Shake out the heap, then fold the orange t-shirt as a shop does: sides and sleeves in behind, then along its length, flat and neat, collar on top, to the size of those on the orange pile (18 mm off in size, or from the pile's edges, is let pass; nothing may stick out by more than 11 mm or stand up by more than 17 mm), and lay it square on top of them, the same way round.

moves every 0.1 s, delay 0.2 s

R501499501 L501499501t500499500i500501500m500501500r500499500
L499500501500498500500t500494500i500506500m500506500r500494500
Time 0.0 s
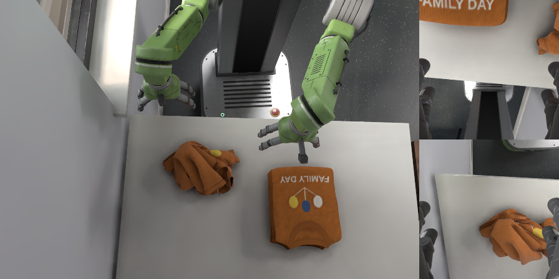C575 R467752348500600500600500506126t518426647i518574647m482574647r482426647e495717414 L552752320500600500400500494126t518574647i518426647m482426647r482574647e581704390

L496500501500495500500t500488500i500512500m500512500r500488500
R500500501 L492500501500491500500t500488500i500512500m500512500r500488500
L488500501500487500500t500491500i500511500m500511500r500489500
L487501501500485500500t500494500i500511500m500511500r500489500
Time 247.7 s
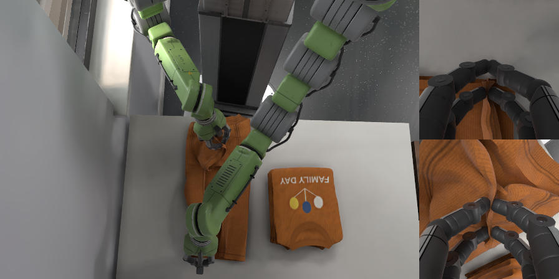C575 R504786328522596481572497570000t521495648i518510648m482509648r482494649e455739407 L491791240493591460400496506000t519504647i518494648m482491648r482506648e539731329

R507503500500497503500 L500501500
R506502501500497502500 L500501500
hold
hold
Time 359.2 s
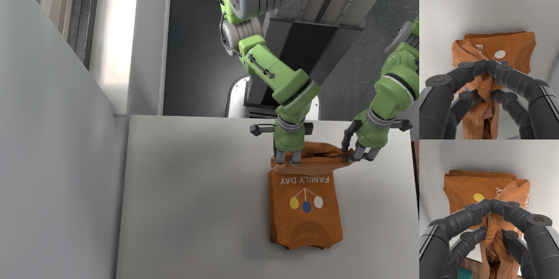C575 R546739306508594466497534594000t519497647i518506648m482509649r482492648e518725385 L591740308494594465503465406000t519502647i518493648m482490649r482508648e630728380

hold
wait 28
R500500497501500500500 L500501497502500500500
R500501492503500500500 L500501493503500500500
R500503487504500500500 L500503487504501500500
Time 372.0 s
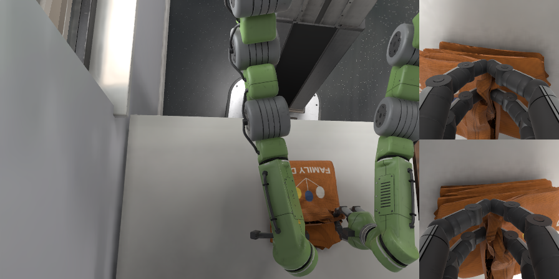C575 R549772265506595530496470595000t519497647i518506648m482509649r482492648e531711323 L593772268492595530503530405000t519502647i518493648m482489649r482507647e612718325

R500506495503500500500 L500505495503500500500
R500505495503500500500 L500506495503500500500
R500505495504500500500 L500506495504499500500e499492485
R500506495504499500500 L501506496504499500500
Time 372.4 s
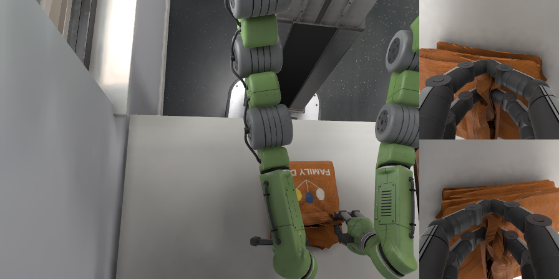C575 R549775263505594535496466594000t519497647i518506648m482509649r482492648e532709317 L593775266491594534504535406000t519502647i518493648m482489649r482507647e612716321

R500506495504499500500 L500505496504500500500
R500504497503500500500 L500504497503500500500
R499502498502500500500 L500502498502500500500
R499501500
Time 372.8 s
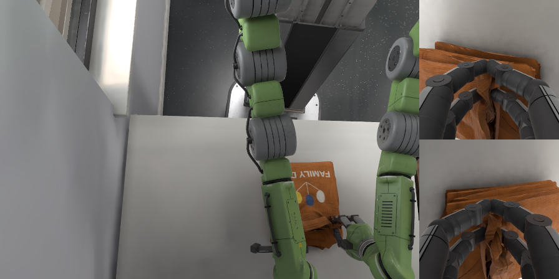C575 R549778260505591541496460591000t519497647i518506648m482509649r482492648e533706310 L593778264491591540504540409000t519502647i518493648m482489649r482507647e611713315

R500499501500500500500 L500500501
L500500501500499500500
hold
L500499501
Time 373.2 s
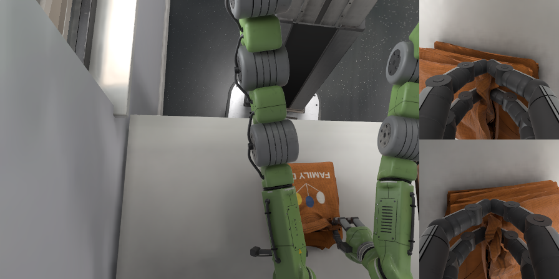C575 R549779259505590543496458590000t519497647i518506648m482509649r482492648e533704307 L593778263491590542504542409000t519502647i518493648m482489649r482507647e611713313

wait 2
R499498502 L500499502
R499498503
L500499502
hold
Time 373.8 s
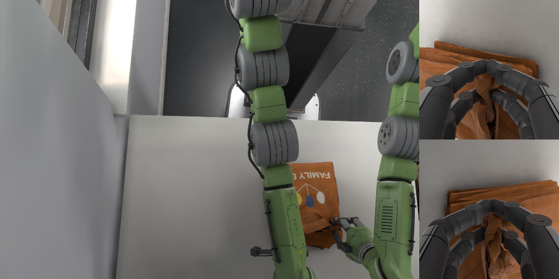C575 R549778259505590542496458591000t519497647i518506648m482509649r482492648e533704307 L593778263491590542505542410000t519502647i518493648m482489649r482507647e611713313

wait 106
L500499501
R499500501499500500500 L500500500499501500500
R499500500498500500500 L500500499498501500500
R500500499497500500500 L500500498497500500500
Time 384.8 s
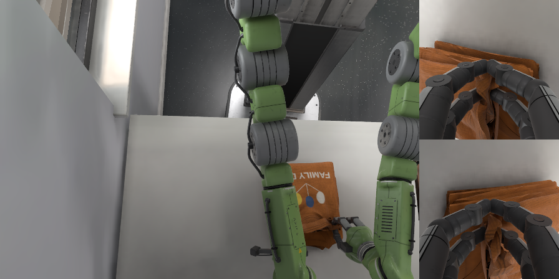C575 R549778259505590542496458591000t519497647i518506648m482509649r482492648e533704308 L593778263491590542505542409000t519502647i518493648m482489649r482507647e611713313

R500500498497500500500 L500500498497500500500
R500500498497500500500 L500501498497500500500
R500500498497500499500 L500501497497500500500
R500501498497500499500 L500501497497500500500
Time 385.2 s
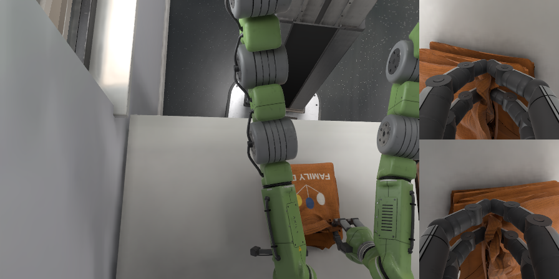C575 R549779258505592539496461592000t519497647i518506648m482509649r482492648e533705309 L593779262491592538504539408000t519502647i518493648m482489649r482507647e611714314

R500501498497500500500 L500501497497500500500
R500501499497500500500 L500501498497500500500
R500500499497500500500 L500501499497500499500
R499500499 L500500499
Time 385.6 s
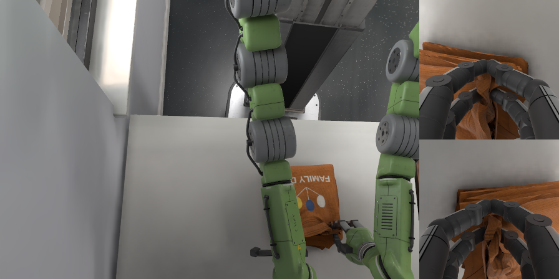C575 R549779257505593535495465594000t519497647i518506648m482508649r482492648e533707310 L593779260491593535504535406000t519502647i518493648m482489649r482507647e612715314

hold
hold
hold
R500500501499500500500
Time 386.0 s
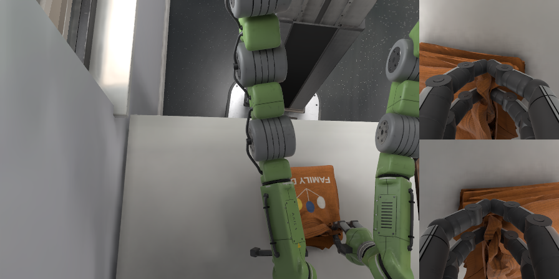C575 R549780256505594533495467594000t519497647i518506648m482508649r482492648e533708310 L593779259491594533504533406000t519502647i518493648m482489649r482507647e611716315

hold
hold
hold
L500501501
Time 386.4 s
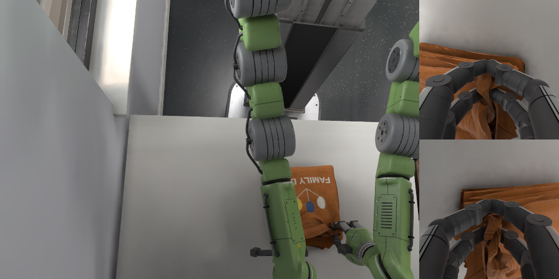C575 R549780256505594533495467594000t519497647i518506648m482508649r482492648e533708311 L593779259491594533504533406000t519502647i518493648m482489649r482507647e611716315

hold
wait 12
R500499500500501500500t500522486i500466478m500463476r500535478 L501501500499500500500t500477486i500534478m500538476r500466478
R500499499t500510492i500481487m500477486r500521487 L501501499t500490492i500520487m500524486r500480488
R500500498499501500500t500492498i500502496m500500495r500499496 L501501498498500500500t500508498i500498496m500502495r500502497
